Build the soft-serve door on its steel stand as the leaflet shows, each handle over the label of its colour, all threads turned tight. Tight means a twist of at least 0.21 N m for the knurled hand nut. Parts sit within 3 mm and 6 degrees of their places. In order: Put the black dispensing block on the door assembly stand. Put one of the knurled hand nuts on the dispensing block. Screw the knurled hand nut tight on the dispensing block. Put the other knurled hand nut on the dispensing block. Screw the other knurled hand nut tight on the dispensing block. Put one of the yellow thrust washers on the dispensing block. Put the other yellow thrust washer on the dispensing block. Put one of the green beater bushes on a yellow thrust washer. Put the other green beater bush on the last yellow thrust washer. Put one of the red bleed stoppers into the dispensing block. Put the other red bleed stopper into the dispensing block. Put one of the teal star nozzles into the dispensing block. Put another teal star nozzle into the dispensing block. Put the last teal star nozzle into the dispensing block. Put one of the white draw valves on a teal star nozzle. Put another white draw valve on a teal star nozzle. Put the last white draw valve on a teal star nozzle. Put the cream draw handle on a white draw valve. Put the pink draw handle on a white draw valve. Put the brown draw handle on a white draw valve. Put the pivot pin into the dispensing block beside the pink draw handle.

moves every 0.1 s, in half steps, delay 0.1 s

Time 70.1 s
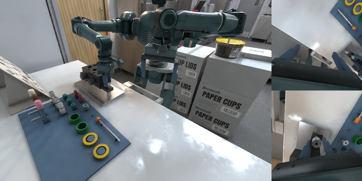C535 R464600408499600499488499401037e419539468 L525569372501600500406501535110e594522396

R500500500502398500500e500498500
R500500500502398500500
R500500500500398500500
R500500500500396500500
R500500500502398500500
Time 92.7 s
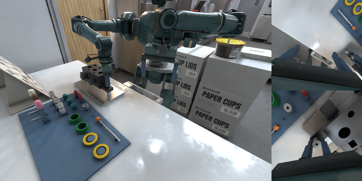C535 R464600408499600499472501596027e419537468 L524569372501600500406501535110e594522396

R500500500500532500500
R500500500500512500500
hold
hold
R500500500500500500510
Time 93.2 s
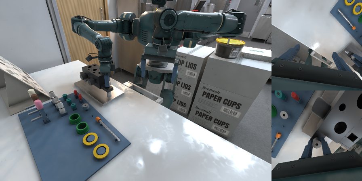C535 R464600408499600499492501600028e419537468 L525569372501600500406501535110e594522396

R500500500500500500509
hold
hold
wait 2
R500482500
R500462500
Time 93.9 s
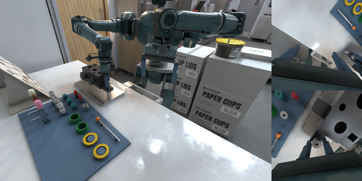C535 R464600408499600499492501600037e419537468 L525569372501600500406501535110e594522396

R500448500
R500444500
R500444498
R502448498500494500500
R500468500500458500500e502484502
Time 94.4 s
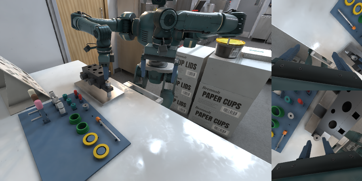C535 R464587409499600499492501600037e419531469 L524569372501600500406501535110e594522396

R500490500502420500500e500498500
R498500500502402500500e500504498
R500502500502400500500
R500500500500400500500
R500500500500400500500
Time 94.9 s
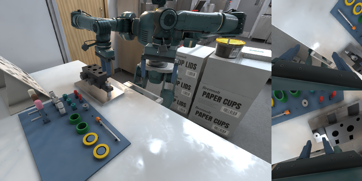C535 R464582409499600500430499571037e419530469 L524569371501600500406501535110e594522396

R500502500502400500500
R500500500502400500500
R500500500500398500500e500502500
R500500500500402500500
R500500500500400500500
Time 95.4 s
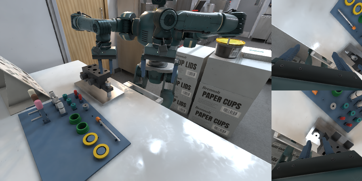C535 R464583409499600499401498483037e419533469 L525569371501600500406501535110e594522396

R500500500502400500500
R500500500502400500500
R500500498500400500500
R500500500500400500500e500500500
R500500500502400500500
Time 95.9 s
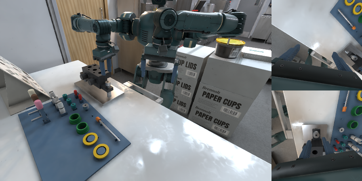C535 R464582408499600499458498409037e419535469 L525569371501600500406501535110e594522396

R500500500502400500500
R500502500500408500500
R500500500500442500500
R500500500500480500500
hold
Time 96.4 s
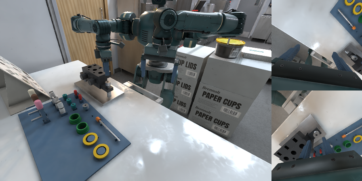C535 R464583408499600499537499407037e419536469 L524569372501600500406501535110e594522396

hold
R484514483500494500500
R467532464500486500503
R455546450502480500500
R447552441500478500500
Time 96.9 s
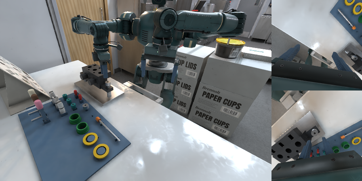C535 R460586405499600499543499410037e419538468 L525569372501600500406501535110e594522396

R443554436500476500500
R441554436500476500505
R445554437500476500500
R448550441498478500500
R460536457498484500500
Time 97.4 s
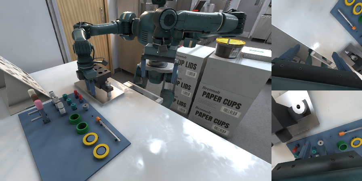C535 R445601388500600500562500422042e425545460 L524569372501600500406501535110e594522396

R476522474500490500500
R490510486500494502500
R497502493498498502500
hold
hold
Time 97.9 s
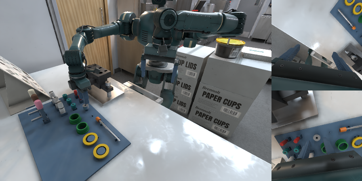C535 R439606381500600500569500428042e429548455 L525569371501600500406501535110e594522396

hold
hold
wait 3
R500518502
R500536502500500502500
R498544500
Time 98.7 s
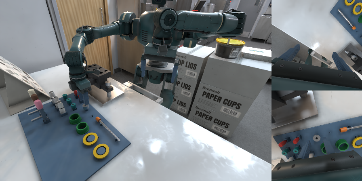C535 R439609381500600499569500428042e429548456 L525569372501600500406501535110e594522396

R500542500
R500534500
R500522500
hold
R500502500
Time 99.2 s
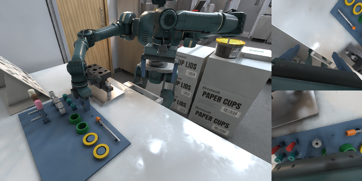C535 R439618381499600499569500428042e430553455 L524569372501600500406501535110e594522396

R500500500498500500460
R500500500498500500460
R500500500500500500462
hold
hold
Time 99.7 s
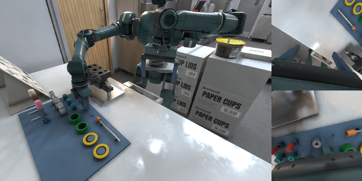C535 R439618381499600499569500428028e429553455 L525569372501600500406501535110e594522396

hold
R500480500
R500456500
R502434500500492500500
R504420501500484500500e496456501 Le498500500
R506410501502478498500
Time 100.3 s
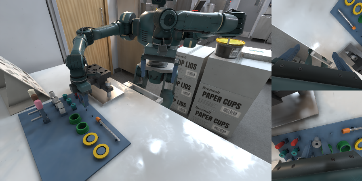C535 R439609381499600499571500430028e428549456 L524569371501600500406501535110e594522396

R508406501502474498500
R508408501502472498500
R508414503502474500500
R506438501502482500500
R504460499500488498500
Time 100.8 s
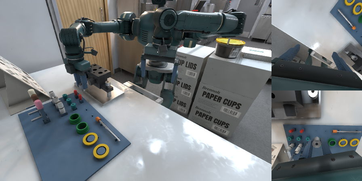C535 R441585382500600500586500448028e429537456 L524569372501600500406501535110e594522396

R500482500
hold
R500500500
hold
hold
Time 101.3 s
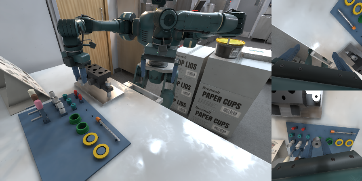C535 R441579382501600500588499453028e430535455 L524569372501600500406501535110e594522396

hold
B496499496
B486494487
B473488474
B460484462
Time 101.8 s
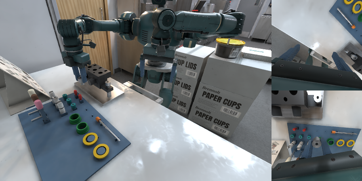C535 R440580385501600501587500452028e429535460 L522570374500600500407500536110e592522398

B452481454
B448480451
B450480452
B457483458
B467487467
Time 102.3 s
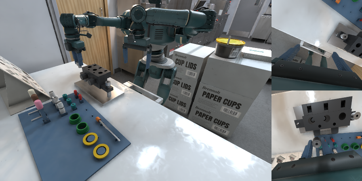C535 R421579433501600500578499437028e424535507 L501569408501600500414501552110e574522418

B480492480
hold
hold
hold
hold
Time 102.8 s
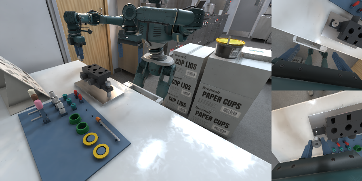C535 R417579451501600500574499432028e424535525 L495569421501600500418501557110e569522427

hold
hold
hold
hold
R501514504
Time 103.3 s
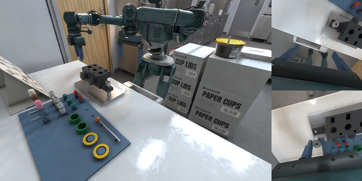C535 R417579451501600500574499432028e424535525 L495569420501600500418501557110e569522426

R501532506
R499542506
R499540504500502502500
R502532502
R502520500500500500500
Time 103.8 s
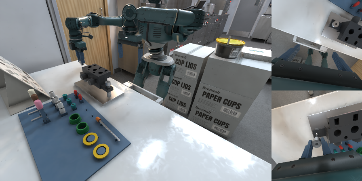C535 R417587452500600500573500432028e423538527 L495569420501600500418501557110e569522426

R500510500
hold
hold
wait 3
R500498498
hold
